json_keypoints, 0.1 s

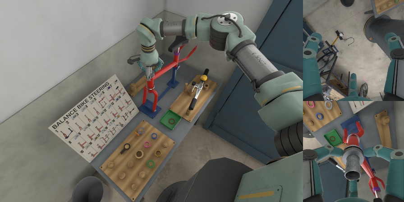R 589 -405 320, 0 0 -100, 49 -87 0, 49, tips 0 -32 133, 28 16 133, -28 16 132. L 408 349 594, 0 0 -100, 0 -100 0, 142, tips 0 82 147, 71 -41 147, -71 -41 147. Base. Camera 246 47 897, 34 -45 -82, -82 -57 -3
{"right": {"points": [589.3, -404.7, 440.0, 572.1, -374.9, 320.0, 606.1, -434.7, 320.0], "thumb": [0.0, -32.4, 132.5], "index": [28.1, 16.2, 133.0], "middle": [-28.1, 15.9, 132.5]}, "left": {"points": [408.7, 349.2, 713.7, 408.5, 268.2, 593.7, 408.5, 430.3, 593.7], "thumb": [0.0, 82.0, 146.6], "index": [71.1, -41.0, 146.5], "middle": [-71.1, -41.0, 146.5]}, "base": [0.0, 0.0, 0.000]}

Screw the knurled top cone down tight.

{"right": {"points": [589.6, -404.3, 439.6, 565.3, -386.7, 319.6, 613.3, -422.2, 319.6], "thumb": [0.0, -27.4, 132.6], "index": [24.1, 14.2, 133.0], "middle": [-23.1, 13.9, 132.5]}, "left": {"points": [408.5, 349.2, 713.7, 408.3, 268.2, 593.7, 408.3, 430.3, 593.8]}, "base": [-0.1, -0.1, 0.000]}
